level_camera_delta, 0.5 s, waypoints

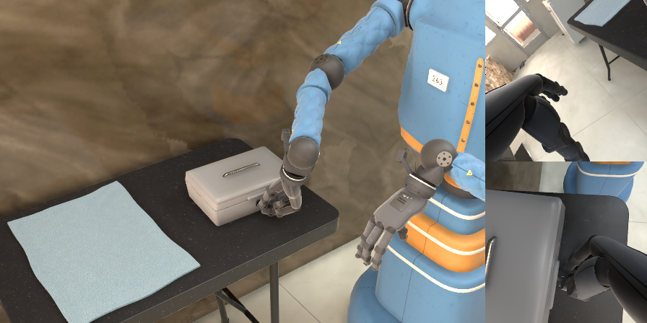R 45 858 1153, -77 62 15, 64 73 23, 0, tips 15 43 122, 24 54 125, 6 56 123, -13 40 59. L 293 808 939, 0 100 0, 82 0 57, 96, tips 17 13 122, 29 -106 123, 6 -107 125, -18 -107 121. Camera 895, 0 54 84, 100 1 0

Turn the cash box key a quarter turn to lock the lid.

R502502500480526528500t507533481i498478488m500483491r500501498 L500500500500500500500
